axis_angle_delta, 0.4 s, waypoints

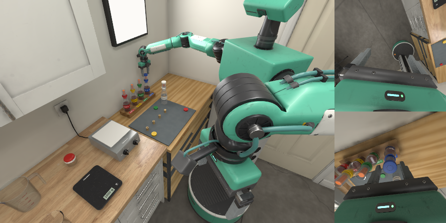R 468 -790 248, 0 0 -100, -84 -54 0, 56. L 541 449 589, 0 0 -100, 0 -100 0, 110. Base. Camera 689 583 932, -23 -74 -64, -95 30 -1

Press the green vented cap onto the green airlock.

right position: 0.0 0.4 1.9; rotation: 0.29 0.95 -0.07 0.1
left position: 0.0 0.0 0.0
base: 0.0 0.0 0.0
